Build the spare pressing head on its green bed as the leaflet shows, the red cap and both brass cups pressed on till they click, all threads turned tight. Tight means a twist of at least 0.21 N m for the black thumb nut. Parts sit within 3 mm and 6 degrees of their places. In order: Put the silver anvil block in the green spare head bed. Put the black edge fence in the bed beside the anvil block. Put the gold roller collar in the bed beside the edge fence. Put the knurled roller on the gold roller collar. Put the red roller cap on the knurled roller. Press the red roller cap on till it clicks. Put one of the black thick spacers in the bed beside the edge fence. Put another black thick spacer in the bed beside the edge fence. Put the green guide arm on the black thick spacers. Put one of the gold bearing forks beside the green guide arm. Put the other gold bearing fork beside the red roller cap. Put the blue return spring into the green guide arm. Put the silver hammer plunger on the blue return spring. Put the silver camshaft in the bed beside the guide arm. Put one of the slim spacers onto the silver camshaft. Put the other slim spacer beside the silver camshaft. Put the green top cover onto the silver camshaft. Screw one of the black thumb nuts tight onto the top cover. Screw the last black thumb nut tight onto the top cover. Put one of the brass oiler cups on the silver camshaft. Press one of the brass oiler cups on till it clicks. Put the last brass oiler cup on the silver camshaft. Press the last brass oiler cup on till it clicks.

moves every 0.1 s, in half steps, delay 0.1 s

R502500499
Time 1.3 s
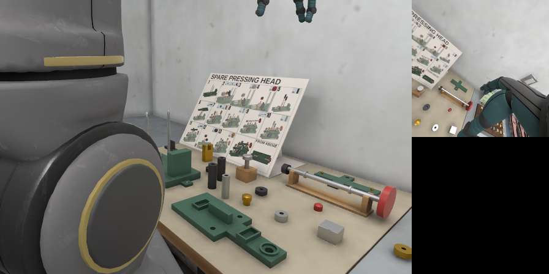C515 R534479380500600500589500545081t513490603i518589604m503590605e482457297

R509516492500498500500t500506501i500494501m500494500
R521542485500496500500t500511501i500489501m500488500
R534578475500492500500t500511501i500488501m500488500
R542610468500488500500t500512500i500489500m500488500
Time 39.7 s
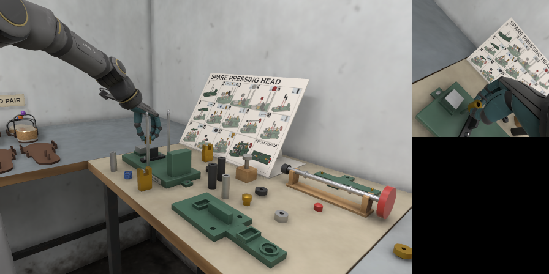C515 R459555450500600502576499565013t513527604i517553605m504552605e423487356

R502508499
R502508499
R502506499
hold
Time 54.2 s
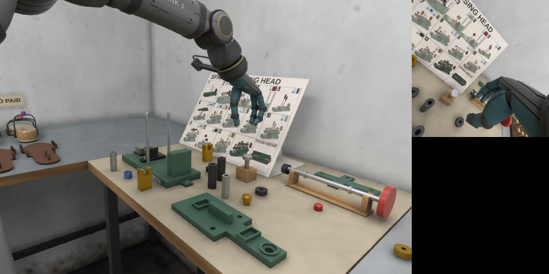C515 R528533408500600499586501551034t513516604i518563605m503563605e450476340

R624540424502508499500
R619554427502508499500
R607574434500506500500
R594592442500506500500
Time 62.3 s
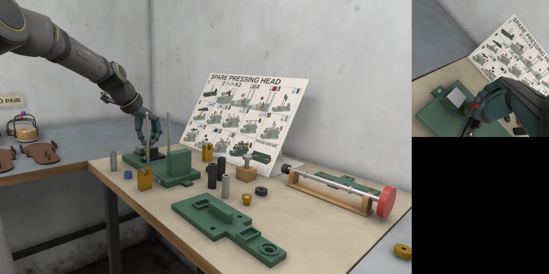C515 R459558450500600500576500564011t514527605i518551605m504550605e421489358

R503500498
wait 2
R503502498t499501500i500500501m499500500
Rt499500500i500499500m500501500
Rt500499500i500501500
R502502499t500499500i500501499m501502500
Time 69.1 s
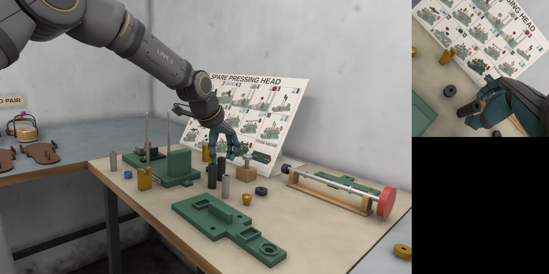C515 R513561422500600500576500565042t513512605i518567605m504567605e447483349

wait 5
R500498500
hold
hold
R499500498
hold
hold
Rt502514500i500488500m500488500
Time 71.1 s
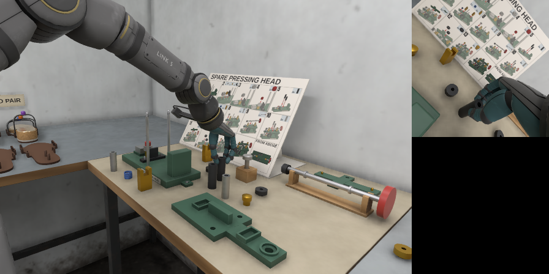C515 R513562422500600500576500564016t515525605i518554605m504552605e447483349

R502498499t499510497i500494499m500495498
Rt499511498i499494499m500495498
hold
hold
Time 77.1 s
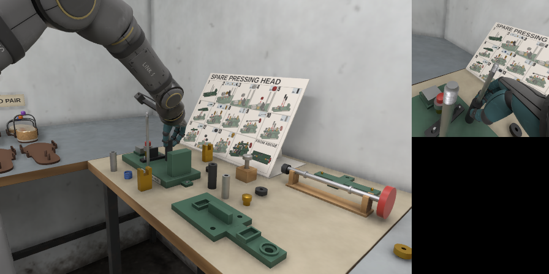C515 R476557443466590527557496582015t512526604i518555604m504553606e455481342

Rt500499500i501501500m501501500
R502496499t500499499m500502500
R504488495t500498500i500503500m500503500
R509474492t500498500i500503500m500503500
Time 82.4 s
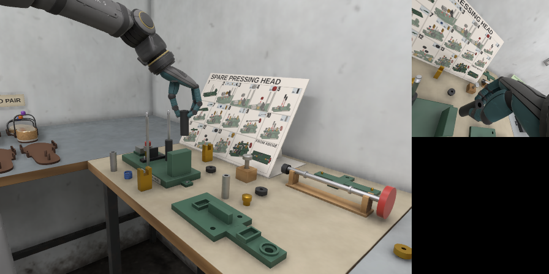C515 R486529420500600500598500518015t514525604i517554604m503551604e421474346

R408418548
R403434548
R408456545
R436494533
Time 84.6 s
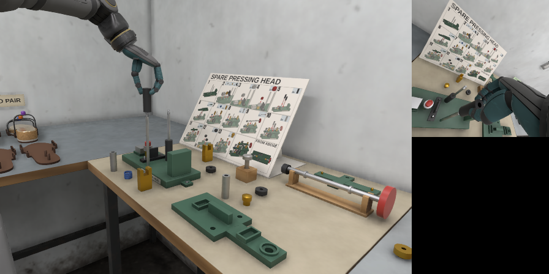C515 R463519433498600499598502518015t514525604i517554604m503551604e416479350

R502508499
R502508499
R502510499
R502508499
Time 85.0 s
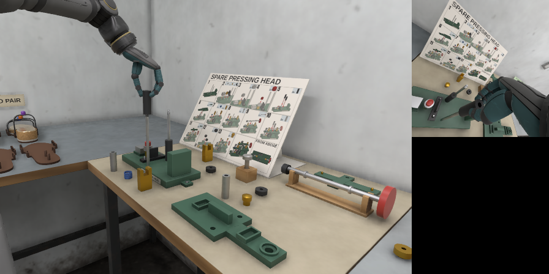C515 R463521433498600499598502518014t514526604i517554604m503551604e416479350

hold
hold
hold
R502518499
R502538499
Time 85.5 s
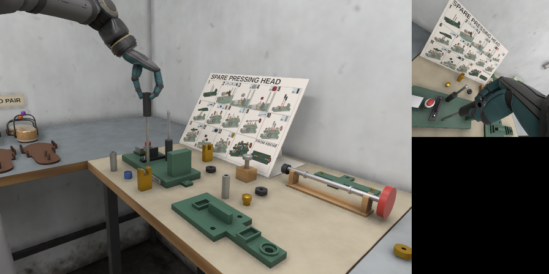C515 R463522433498600499598502518014t514526604i517554604m503551604e416479350

R500560500
R502570499503500501500
R501568497514502501500
R501558495525502504500
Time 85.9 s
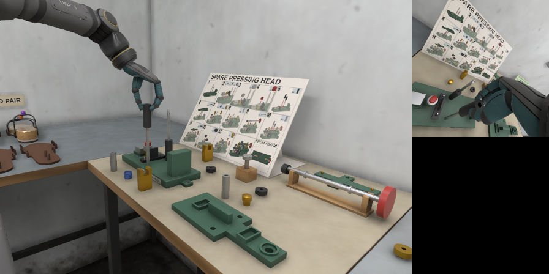C515 R463531433498600500598502518014t514526604i517554604m503551604e414480351

R502554492539500507500e472474468
R504556491545500508500e474476469
R504556491545500508500
R503556493537502508500
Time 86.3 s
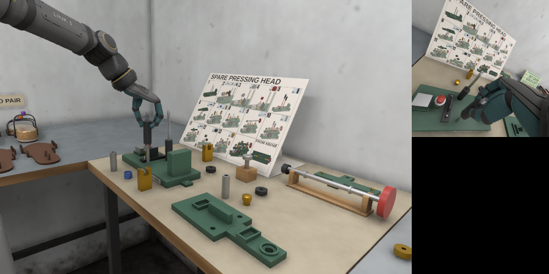C515 R463542433494598520598502518015t513525604i517554604m503551604e409477346

R502558496524500505500
R502560499
R502548499
R502532499
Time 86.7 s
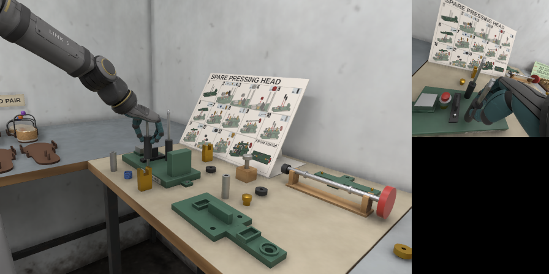C515 R463553432492593536598502518015t513525604i517554604m503552604e407477345

R502514499
R502506499
Rt499502500i501500501m500499501
Rt499503500i501500502m500499502
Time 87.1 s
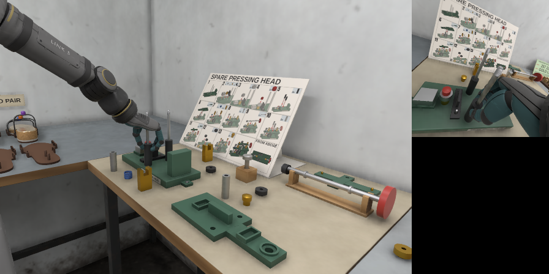C515 R463557432492593536598502518015t512525604i517554604m503552604e407478347

Rt499504500i501499502m501499502
Rt500504500
Rt500501500i500499499m500499499
R503498501t501499499i499501498m499500498
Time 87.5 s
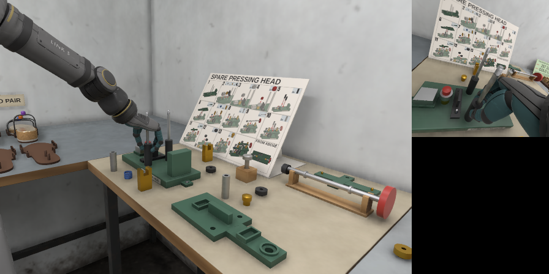C515 R463557432492593536598502518016t512525605i518554607m504552607e407478347

Rt501498499m499501498
R502496499t501498499i500503499m500502499
R501486495t500497500i500503500m500503500
R503474489t500495500i500506500m500507500
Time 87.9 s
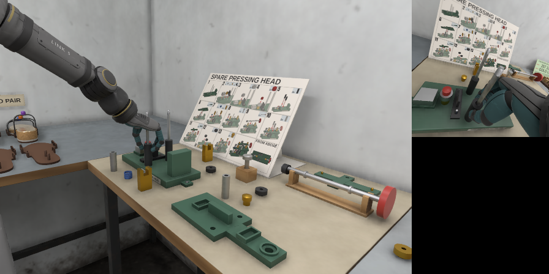C515 R463557432492593536598502518019t512523604i518555605m503553605e407478347

R506456483t500490500i500511500m500512500
R511444475500502500500t500486500i500515500m500516500
R521450462496512500500t500483500i500518500m500518500
R537468448490524499500t500483500i500516500m500517500
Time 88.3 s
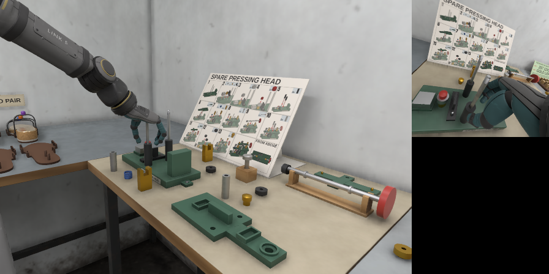C515 R463550430492593537598502518039t512514604i518566605m503565605e407474343

R556488430483538499500i500509500
R572500413477548500500
R584508399473554502500
R586512395473556502500
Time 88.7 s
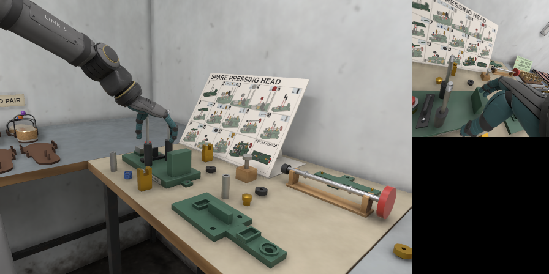C515 R472546418499596529600502498071t512497604i518581605m503581605e406473341

R588514394473556505500
R588516394474556506500
R589516396476556510500
R589518396477556512500
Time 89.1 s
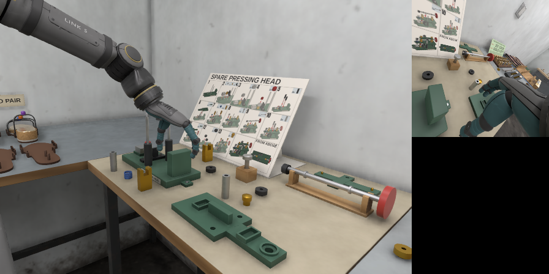C515 R488549398503599512593502463072t512497604i518581605m503582605e410476346

R589520396476554514500
R586524398479552515500
R572528413483546515500
R556528434487538513500
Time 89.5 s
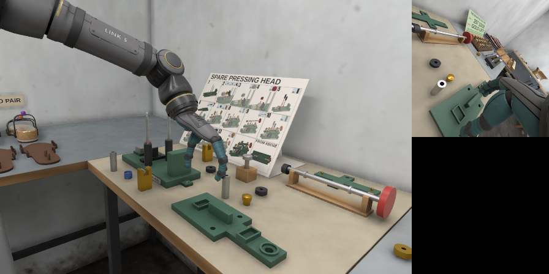C515 R505553377495600497572501431072t512497604i518581605m503582605e426483354

R533520462492522507500
hold
R502500496500502500500
hold
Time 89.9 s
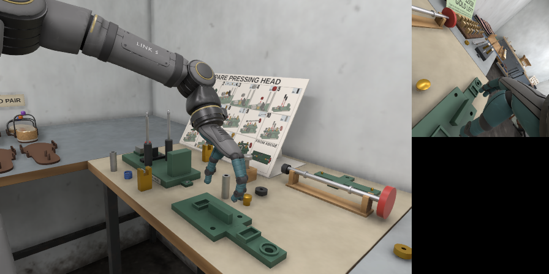C515 R511557370490599493562500422072t512497604i518581605m503582605e431486356

hold
R502500499
hold
R501512497
R498532497
R495548496
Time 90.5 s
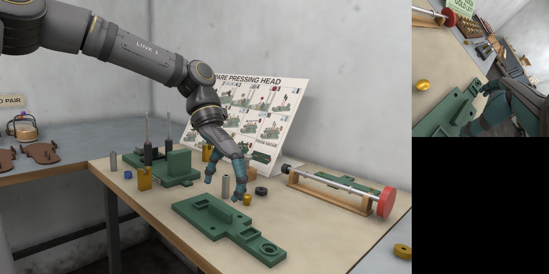C515 R511557370490599493562500422072t512497604i518581605m503582605e431487356

R495552496
R498542497
R499528498
R501514497
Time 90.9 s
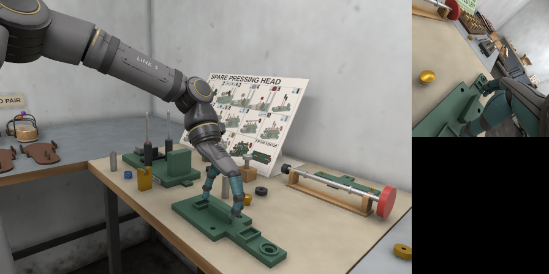C515 R510566370490599493562500422072t512497604i518581605m503582605e431490358

R501506497
hold
hold
hold
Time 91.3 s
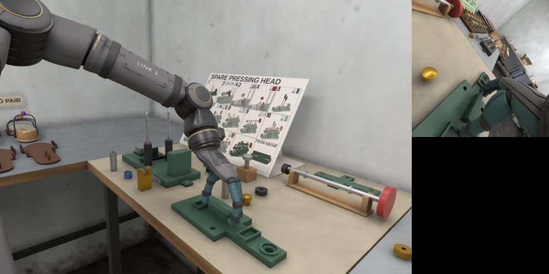C515 R510568369490599493562500422072t512497604i518581605m503582605e431490358

Rt501506500i500494500
Rt503519500i500481500
Rt503518500
Rt502514500i500487500
Rt503522498i499479498
Rt505532495i499475497
Rt505536492
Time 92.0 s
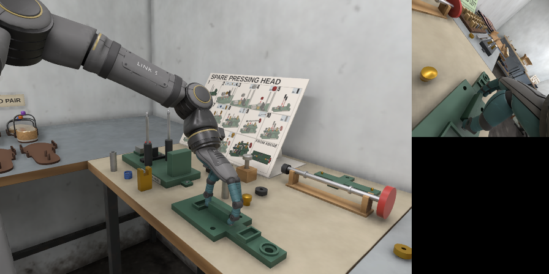C515 R509568369490599493562500422059t514506605i518572606m503582605e431490358

hold
Rt504534492i499474496
Rt504532493
hold
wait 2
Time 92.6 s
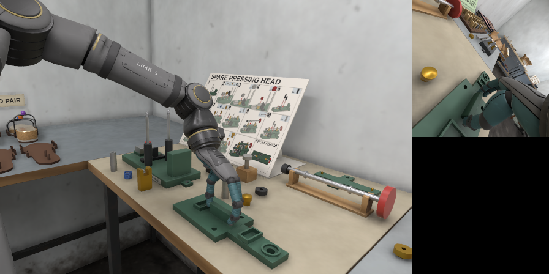C515 R510568369491599493562500422057t515509605i519575606m503582605e431490358

R502490499
R502482499500498500500
R502474499500492500500
R500468500500484500500
R500464500500478500500
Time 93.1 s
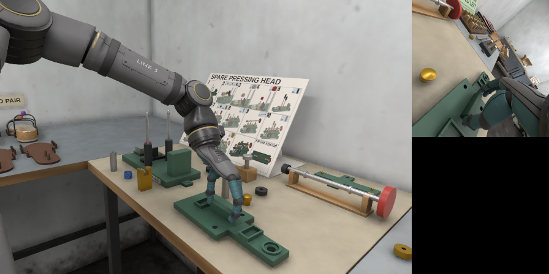C515 R510566369490599493563500423057t516509605i519575606m503582605e431489358

R500454500500470500500
R500446500500462500500
R499436503500452500500
R496432505500446500500
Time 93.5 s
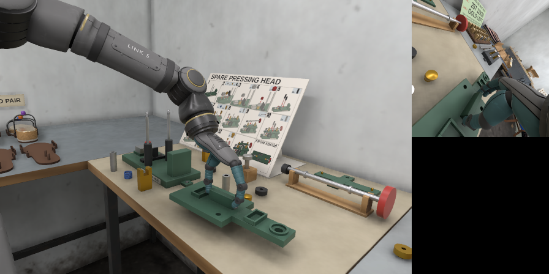C515 R510559370492599491576500435057t516509605i519575606m503582605e427483354

R495428508500442500500
R493426509500440500500
R493426511500440500500
R490428515500440500500
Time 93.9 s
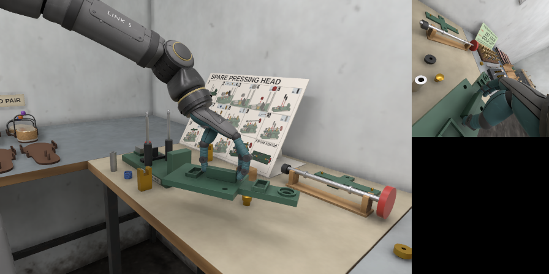C515 R509547371496599488594500465057t516509605i519575606m503582605e423472344

R489430521500440500500
R487432524500440500500
R484434528502440499500
R482438532502440499500
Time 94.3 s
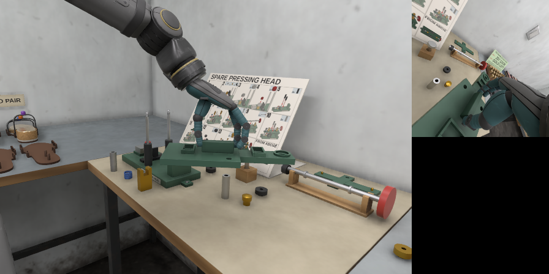C515 R507534375500599487600500503057t516509605i519575606m503582605e422463330

R479442538501440502500
R475448545500440500500
R473454549500440500500
R470462551500440500500
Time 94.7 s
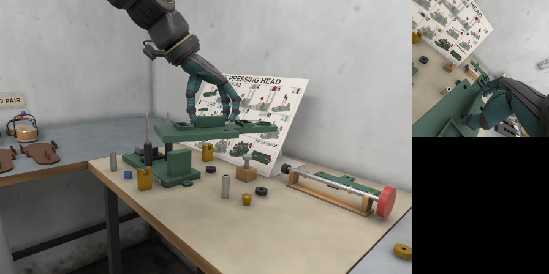C515 R503524381505599489592500540057t516509605i519575606m503582605e426459318

R468468556501440502500
R467476557501440502500
R468482559500438500500
R468490559500438500500
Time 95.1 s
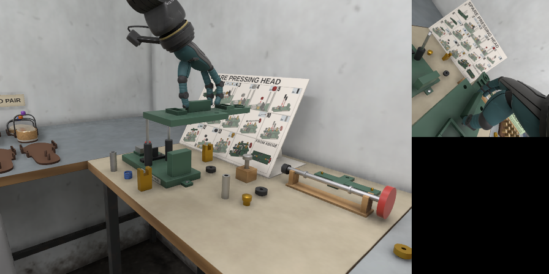C515 R497519391508599491570500571057t516509605i519575606m503582605e428458315

R466494560502438499500
R466496560503440501500
R466496560501440502500
R468496559500440500500
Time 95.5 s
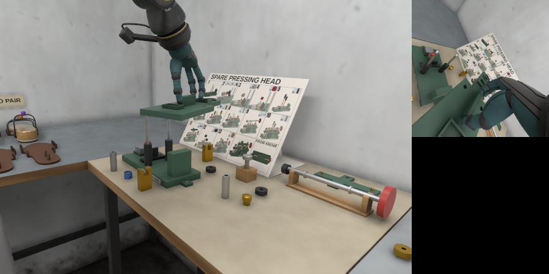C515 R491518403511599495539500592057t516509605i519575606m503582605e429460320

R466496560500438500500
R465496558500438500500
R465496558501438502500
R468498559501440502500
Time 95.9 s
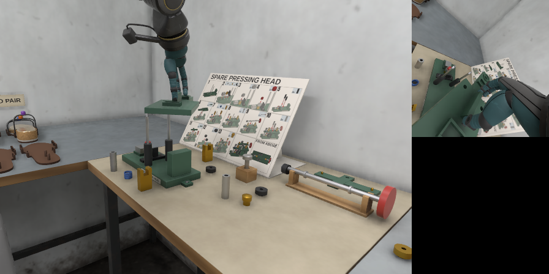C515 R485518414512599499501501600057t516509605i519575606m503582605e432463328

R468498559503440501500
R468500559500440500500
R468500556500442500500
R471504550500448500500
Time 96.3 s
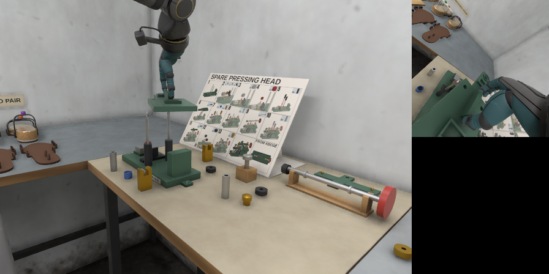C515 R478519427511599504460501591057t516509605i519575606m503582605e440472341

R476506542503454501500
R486512527503468501500
R492518514501480502500
R498514504e501514513
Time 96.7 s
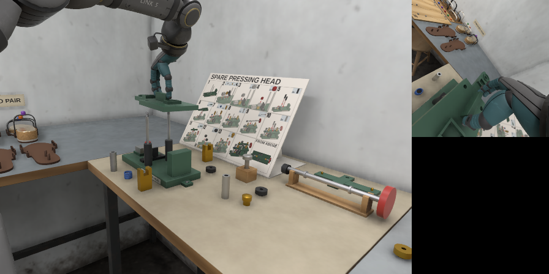C515 R474521434510599508438500579057t516509605i519575606m503582605e444479347

hold
hold
hold
hold
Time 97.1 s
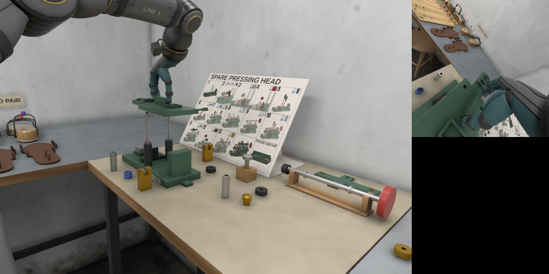C515 R473523435509599508435500576057t516509605i519575606m503582605e445481348

hold
hold
R500494496
hold
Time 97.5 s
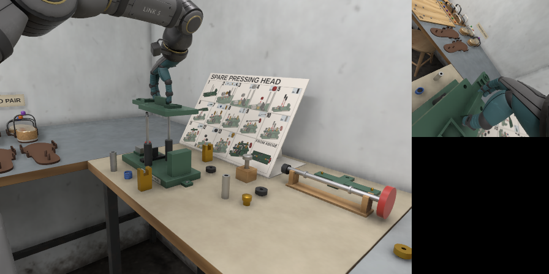C515 R473523435509599508435500576057t516509605i519575606m503582605e445481348

hold
hold
R501494497500498500500
R501498497500496500500
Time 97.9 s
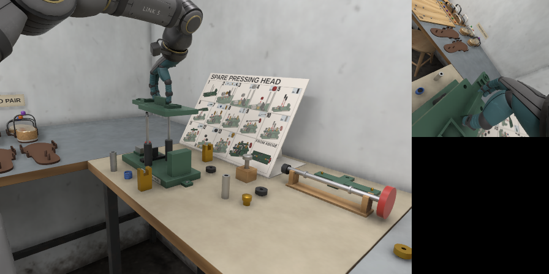C515 R473523434509599508435500576057t516509605i519575606m503582605e444481348

R501500497500494500500
R502504499
R501504497
R501504497
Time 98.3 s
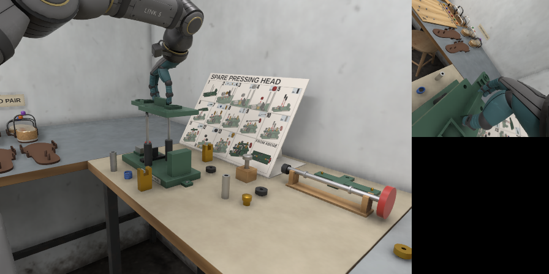C515 R473524435509599508433500575057t516509605i519575606m503582605e445482349

R501502497
R501502497
R501502497
R501504497
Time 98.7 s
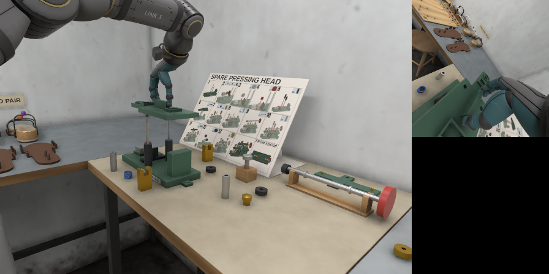C515 R473526435509599508433500574057t516509605i519575606m503582605e445482349

R501506497
hold
hold
hold
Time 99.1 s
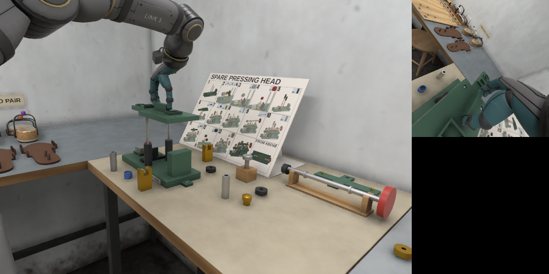C515 R473528435509599508433500575057t516509605i519575606m503582605e445482349

R501510497
R501526497
R501540497
R501542497
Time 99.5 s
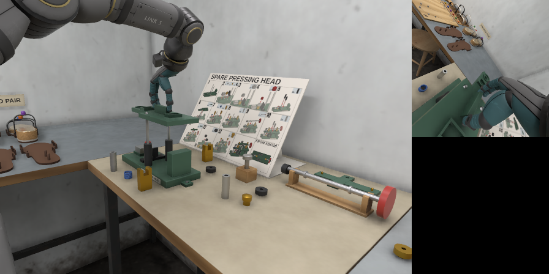C515 R473531435509599508433500574057t516509605i519575606m503582605e445482349

R501542497
R499544498
R501544497
R501542497
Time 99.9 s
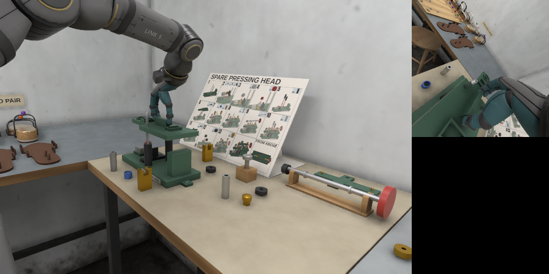C515 R473540435509599508433500574057t517509605i519575606m503582605e445483350

R501536497
R499524498
R499512498
hold
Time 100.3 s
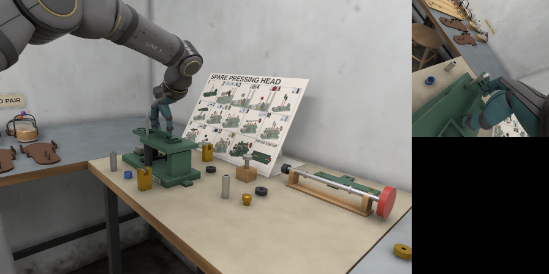C515 R473547435509599508433500574057t517509605i519575606m503582605e445484350

hold
R501498497t502524496i499479498
Rt501508499i500493500
Rt500499500i500501500
R501494497t500498500i500501500m500502500
R501474497t500498500i500501500m500503500
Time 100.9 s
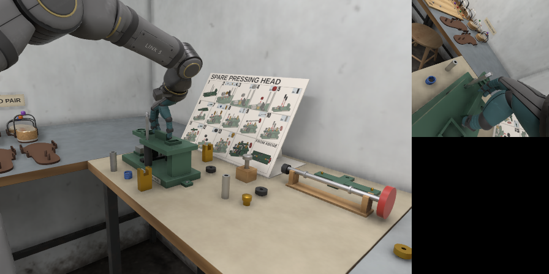C515 R473547435509599508433500574060t516507605i519577606m503582605e445484350

R502450496t500498500i500502500m500504500
R499416487499502503500t500495499i500505500m500505500
R495396468496502505500t498491499i499505500m500503500
R486412434494502506500t497493500i499502500m501500500e472442454
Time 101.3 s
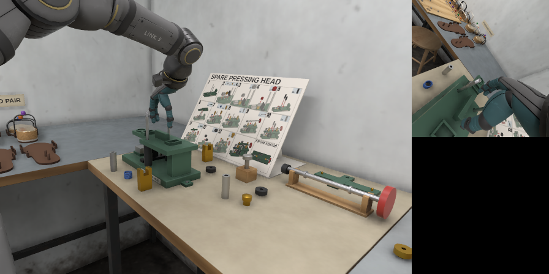C515 R473537433508599508434500575068t516504604i519581606m503587605e445482349

R478452401494500506500t497497500i499499500m500497500
R474510383494500506500i499497500m500496500
R475554384494500506500m500495500
R480596407492502507500m500495500
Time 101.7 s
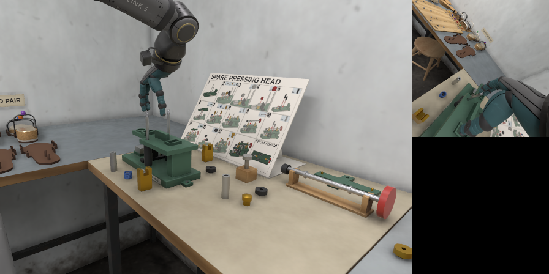C515 R469530416505600505434500575071t513499604i518580606m503584605e439470338

R485616432492502507500
R492616458494502506500
R497598479496500505500
R499562491
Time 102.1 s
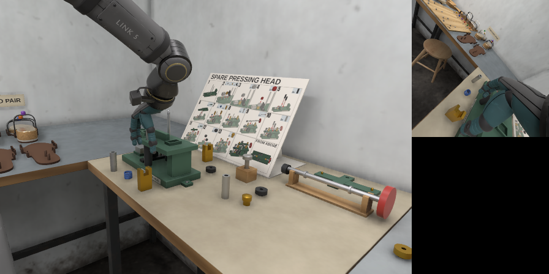C515 R466550405501600501435500576068t513499604i518580606m503580605e439467333

hold
hold
hold
hold
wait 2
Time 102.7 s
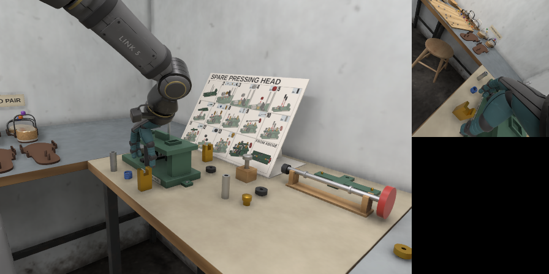C515 R466556404500600500435500576068t513499604i518580606m503580605e441469336

R501498502
hold
hold
R502500499
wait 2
R502520499
R502542499498500501500e503516521
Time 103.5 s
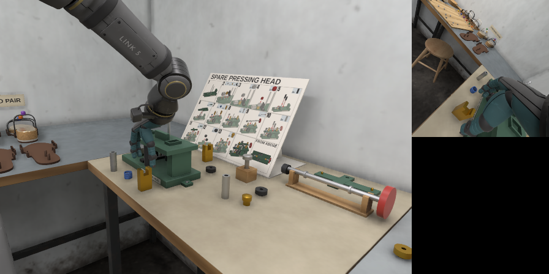C515 R466556405500600500435500576068t513499604i518580606m503580605e441469336

R502556499
R500552500
R500536500
R502522499
